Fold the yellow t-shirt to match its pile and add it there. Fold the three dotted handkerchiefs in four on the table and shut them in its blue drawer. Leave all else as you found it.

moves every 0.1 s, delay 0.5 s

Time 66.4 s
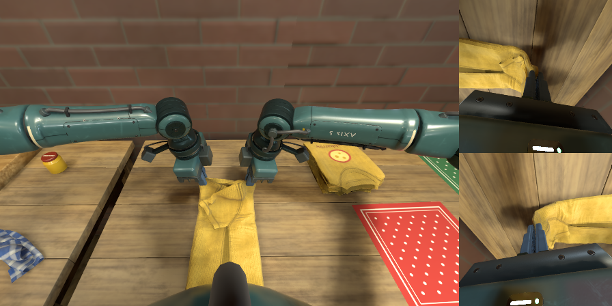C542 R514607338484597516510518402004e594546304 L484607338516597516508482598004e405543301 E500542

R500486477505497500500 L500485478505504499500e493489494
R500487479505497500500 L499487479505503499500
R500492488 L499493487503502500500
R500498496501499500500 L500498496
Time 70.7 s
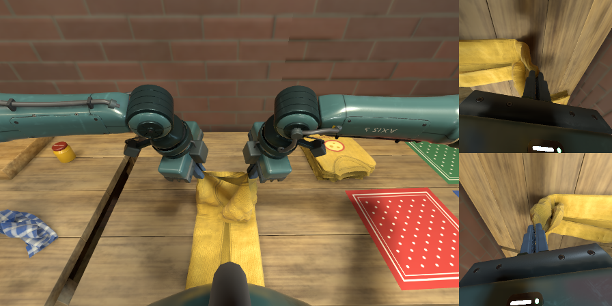C542 R515593335480593530518534408004e599541300 L484593335520593530517466593004e401538298 E500542

R500500517 L500500517e505498503 B484500500
R500500516 L500499517e505499503 B484501500
R501500517 L500500517 B483501500
R500500517 L500500517 B483500500
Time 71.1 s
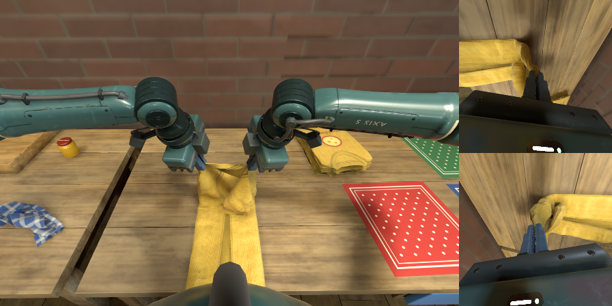C542 R515593342480593530518534408004e597541302 L484593342520593530517466593004e403539300 E500542

R501500516 L501500516 B483500500
R501500517e494497503 L501500517e504500502 B483500500
R500500517 L500500517 B483500500
R500499517 L500499517 B483501500
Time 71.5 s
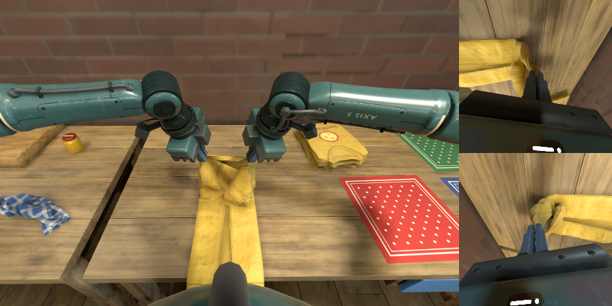C542 R515594350479593530518534408004e595542303 L484593350520593531517466593004e405538301 E500542

R501500517 L501499517 B483501500
R500500517 L501500517 B484500500
R501500517 L500500517 B484500501
R501500517 L500500517 B484500501
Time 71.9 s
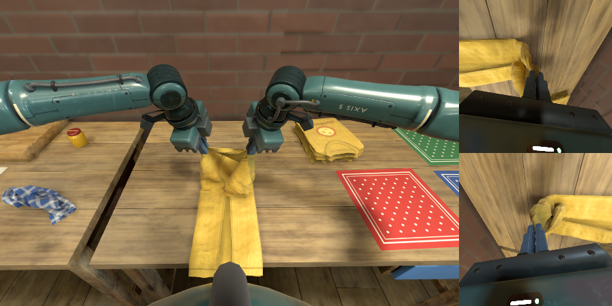C542 R515593356479593530518534408004e592541304 L484593356520593531517466593004e408538302 E500542

R500500516 L500500516 B484501500
R501500515 L500500515 B484501500
R501500515 L501500515 B484500500
R500500515 L500500515 B485500500
